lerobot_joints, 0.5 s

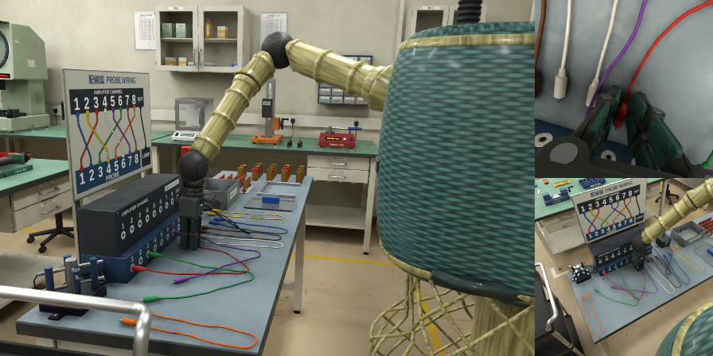R joints 113 28 35 106 -81 -42 60, 710 -160 19, 5 1 -100, -10 99 0, 21. Torso joints 687. Base. Camera 256 945 492, 19 -95 -22, -98 -21 3
{"j1.pos": 113.2, "j2.pos": 27.8, "j3.pos": 34.6, "j4.pos": 106.5, "j5.pos": -80.9, "j6.pos": -41.9, "j7.pos": 59.5, "grip.pos": 18, "t1.pos": 687.2, "forward.pos": 0.0, "left.pos": 0.0, "turn_left.pos": 0.0}

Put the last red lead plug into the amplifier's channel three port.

{"j1.pos": 113.2, "j2.pos": 27.8, "j3.pos": 34.5, "j4.pos": 106.6, "j5.pos": -81.1, "j6.pos": -41.7, "j7.pos": 59.7, "grip.pos": 0, "t1.pos": 687.1, "forward.pos": 0.0, "left.pos": 0.0, "turn_left.pos": 0.0}
